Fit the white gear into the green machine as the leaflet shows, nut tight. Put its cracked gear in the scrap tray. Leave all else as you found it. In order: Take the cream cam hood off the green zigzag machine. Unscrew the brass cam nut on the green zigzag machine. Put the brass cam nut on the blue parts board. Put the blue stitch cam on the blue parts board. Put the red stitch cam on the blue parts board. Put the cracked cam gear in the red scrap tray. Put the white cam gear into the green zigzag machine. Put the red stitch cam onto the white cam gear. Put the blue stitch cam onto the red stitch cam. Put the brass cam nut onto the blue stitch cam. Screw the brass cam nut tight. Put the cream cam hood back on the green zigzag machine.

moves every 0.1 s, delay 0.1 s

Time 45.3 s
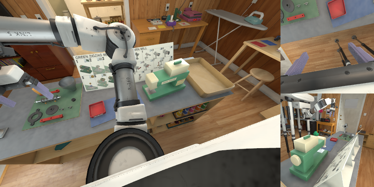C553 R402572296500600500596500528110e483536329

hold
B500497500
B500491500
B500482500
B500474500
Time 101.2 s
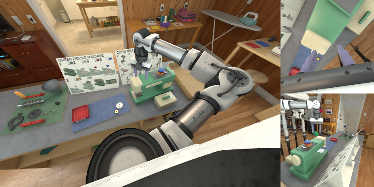C553 R505606363499600500593500463056e568556299

R544495529
R544497530
R543499530
R541502528
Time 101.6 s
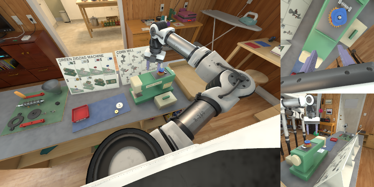C553 R524603376499600499593500463056e569557298

R532505522
R522508516
R511514509
R503519503
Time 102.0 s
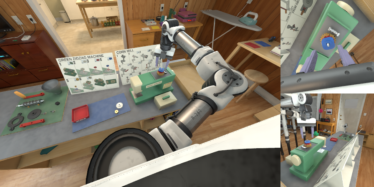C553 R538605385500600499593500463056e567559301

R500518501
R500512500
R500506500
R500502500
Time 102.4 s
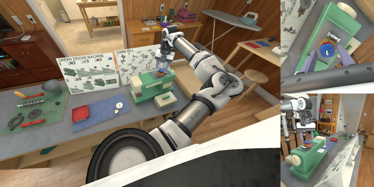C553 R539612386500600500593500463056e568562301

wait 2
R500500500500500500460
R500500500500500500460
R500500500500500500460
hold
R500500500500500500460
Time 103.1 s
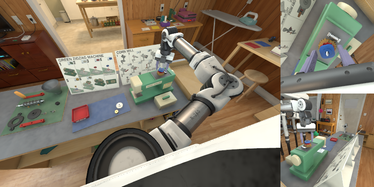C553 R539612386500600500593500463051e568563301

R500500500500500500490
R500497500500500500490
R500491500500500500490
R500484500
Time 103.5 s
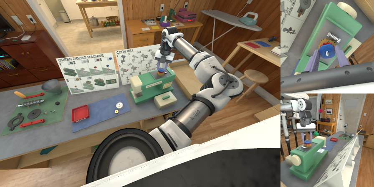C553 R539612386500600500593500463041e568562301

R499481499
R494483498
R486487495
R474492492
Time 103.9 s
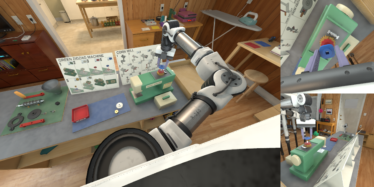C553 R538605386500600500593500463041e567559301

R461495488
R453498485
R450501483
R450503483
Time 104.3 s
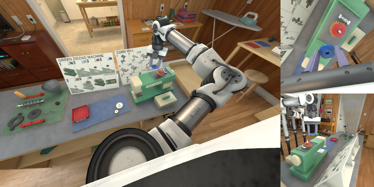C553 R523602381500600500593500463041e565557302

R450505484
R450507484
R450509484
R451511484
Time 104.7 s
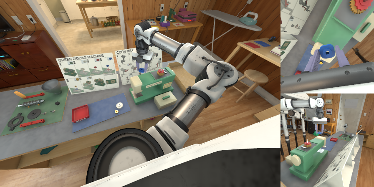C553 R501604374500600500593500463041e561556307

R452514484
R453517484
R454519484
R454521485
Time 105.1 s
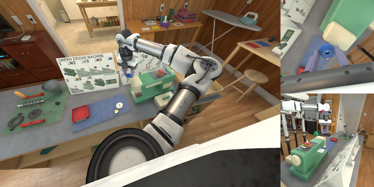C553 R480610367500600500593500463041e554557315

R456524486
R458528487
R460531487
R463535488
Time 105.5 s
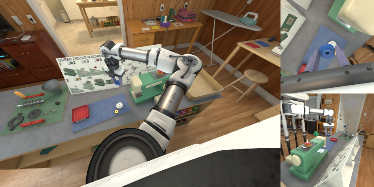C553 R460621361500600500593500463041e543560324

R467539490
R472543491
R478546493
R483548495
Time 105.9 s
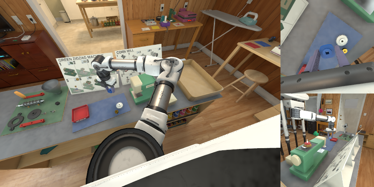C553 R446638356500600500593500463041e532568331

R488550496
R493546497
R498537499
R500525500
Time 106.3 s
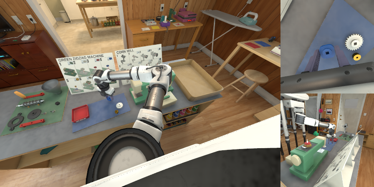C553 R440659354500600500593500463041e526579334

R500516500
R500508500
hold
hold
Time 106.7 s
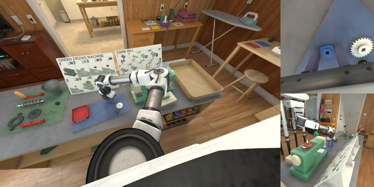C553 R440667354500600500593500463041e525583334

hold
hold
R501501500
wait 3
R500501500500500500515
hold
hold
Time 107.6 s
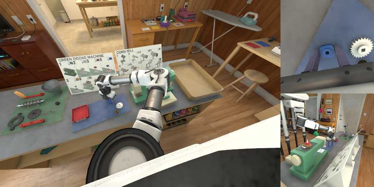C553 R440667354499600500593501463041e525583334

hold
hold
R500499500
R500495500
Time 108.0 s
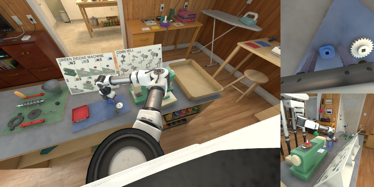C553 R440667354500600500593500463056e525583334

R500487500
R501475501
R503461501
R507452502
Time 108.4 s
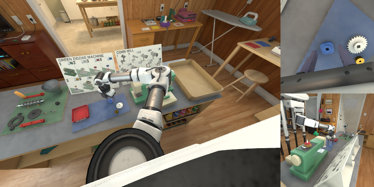C553 R441659354500600500593501463056e526580334

R512449503e513476494
R518451505e518478491
R524453508
R529456510
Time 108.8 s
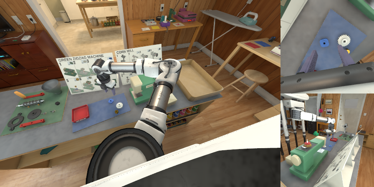C553 R447638356499600500593501463056e532569331

R534460511
R538465512
R541468514
R544472515
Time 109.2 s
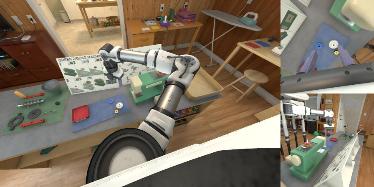C553 R462621361499600500593501463056e543560324

R546476515
R547479516
R548482516
R549485516
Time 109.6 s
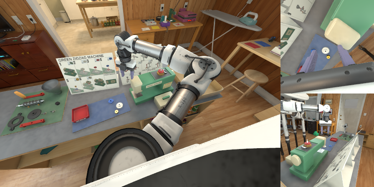C553 R482610368499600500593501463056e554557315

R550487516
R551489516
R551491517
R550494517
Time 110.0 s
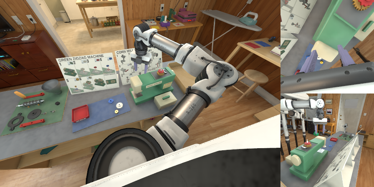C553 R505605375499600500593501463056e562556306

R551496517
R551498517
R550500517
R544503514500499499500
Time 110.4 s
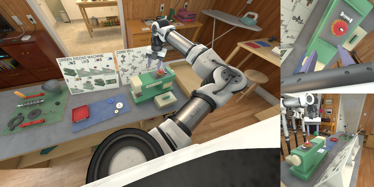C553 R527603382499600500593501463056e566557302

R533506510
R520511507
R508517503
R502520501
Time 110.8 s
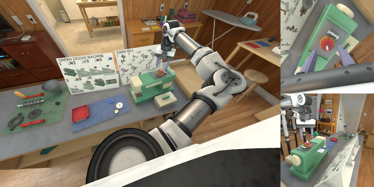C553 R539607386500600499593500464056e567559301

R500519500
R500515500
R500511500
R500507500
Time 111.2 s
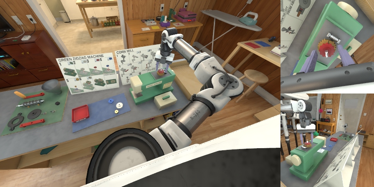C553 R539614386500600500593500464056e568563301

hold
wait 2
R500500500500500500460
R500500500500500500460
R500500500500500500460
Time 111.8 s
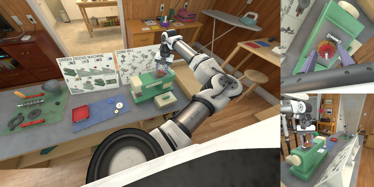C553 R539616386500600500593500464056e568564301

R500500500500500500460
R501500500500501500460
R500500500500500500490
R500497500500500500490
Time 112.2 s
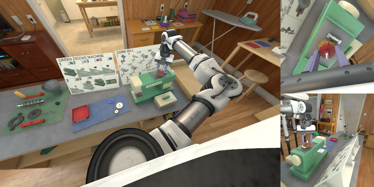C553 R539616386500600500593500463041e568564301

R500493500500500500490
R501488500
R501483500
R500481500
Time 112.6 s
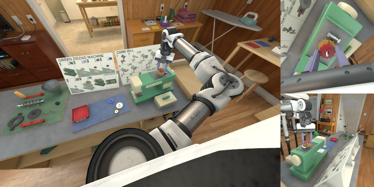C553 R539612386500600500593500464041e568562301

R500480500
R495480497
R487478493
R475481488
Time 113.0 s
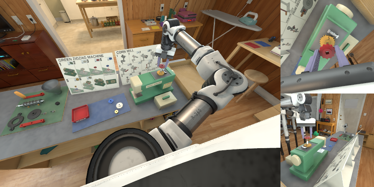C553 R538603385500600500593500464041e567558301

R462488482
R454497477
R452503476
R452507476
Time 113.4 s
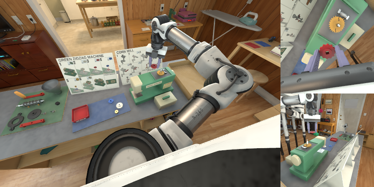C553 R521599377500600500593500464041e567554300

R452510476
R452513476
R453515476
R454517477
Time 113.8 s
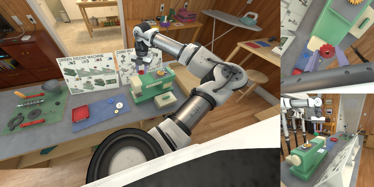C553 R500604367500600500593500463041e565554303

R454519478
R455521478
R455522478
R456524478
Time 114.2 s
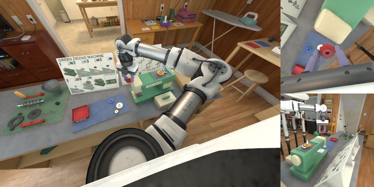C553 R480612357500600500593500464041e559556310

R457526479
R459529479
R460531480
R462533481
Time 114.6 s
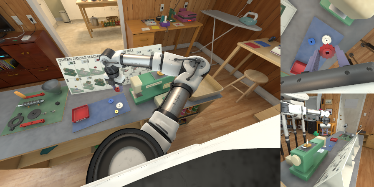C553 R462624347500600500593500464041e549559319

R464535482
R467538484
R470542485
R475546488
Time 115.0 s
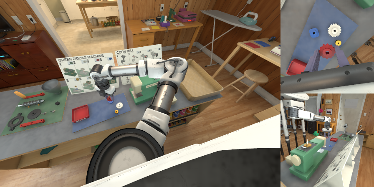C553 R447641340500600500593500464041e537566328

R481549491
R488546494
R495538497
R499527499
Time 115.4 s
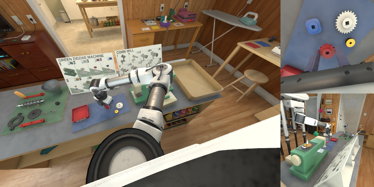C553 R439661336500600500593500464041e527576333

R500517500
R500509500
hold
hold
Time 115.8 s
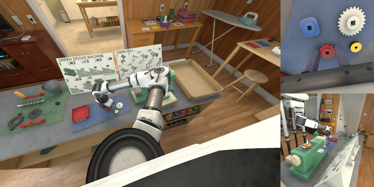C553 R439667336500600500593500464041e526581334

R500501501500500500510
hold
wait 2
R500500500
hold
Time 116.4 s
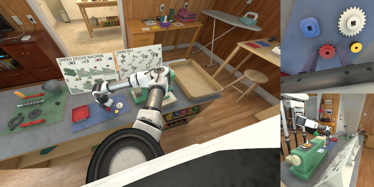C553 R439667336500600500593500464051e526581334

R500495500
R500486500
R502473501500501500500
R506460502500503500500
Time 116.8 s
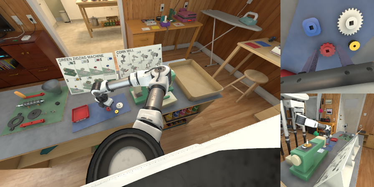C553 R439663336500600500593500464051e526579334

R512452506500504500500e515476493
R519450509500504500500e521476489
R525453512499504500500
R531457515499505500500
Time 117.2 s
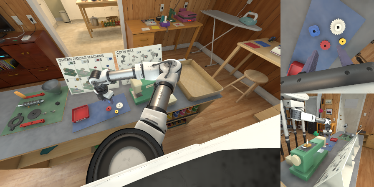C553 R446643339499600501591501458051e533569331

R535460518500505500500
R538463519500504499500
R540466520500504499500
R541469521500505500500
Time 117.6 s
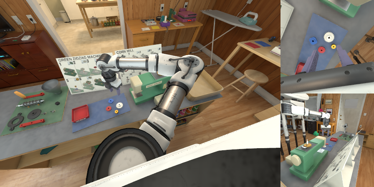C553 R461625347500600500588500452051e546560322

R543471521500505500500
R544474522500504500500
R545476523500504499500
R546478523500505499500
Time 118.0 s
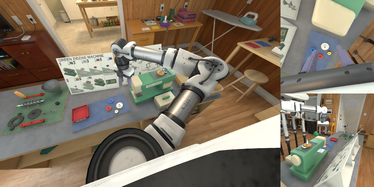C553 R480613357499600500584501446051e557555311

R546479523500505500500
R547481523500504500500
R548484524500504500500
R548486525500505499500
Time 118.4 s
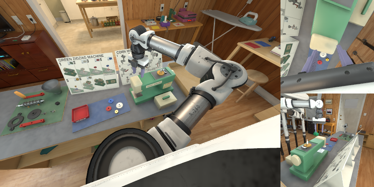C553 R500604367499600500581501441051e564553303

R548488524500505499500
R549490524500504500500
R550495525500504500500
R550500525500505499500
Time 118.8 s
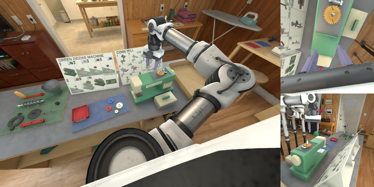C553 R522599377499600500576501435051e566553300

R543508522500504499500
R531517516501504499500
R518525510
R507528504
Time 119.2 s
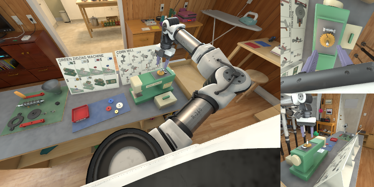C553 R538604385500600500572500431051e567556300

R501527501500500500500
R500522500
R500517500
R500512500
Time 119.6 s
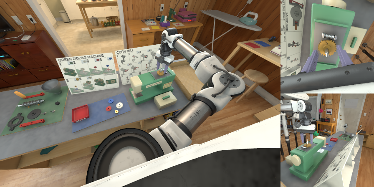C553 R539615386500600500572500431051e568561301

R500508500
hold
hold
hold
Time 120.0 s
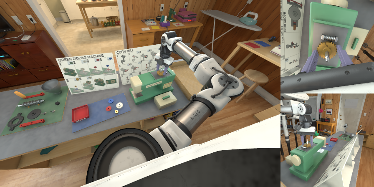C553 R539618386500600500572500431051e568563301

R500500500500500500460
R500500500500500500460
R500500500500500500460
R500500500500500500460
R500500500500500500472
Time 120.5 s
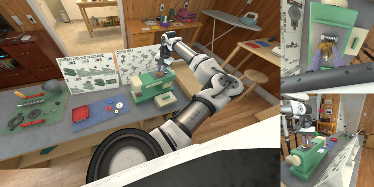C553 R539618386500600500572500431022e568563301

hold
R500496500
R500489500
R500482500
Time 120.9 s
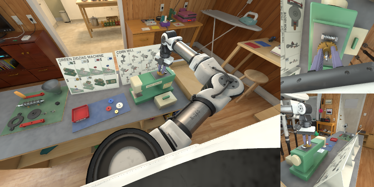C553 R539616386500600500572500431021e568563300

R500477500
R500475500
R499475500
R495476498
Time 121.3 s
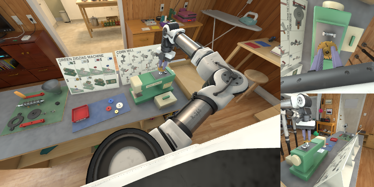C553 R539607386500600500572500431021e567558301

R487478494
R474485489
R461493484
R452500481
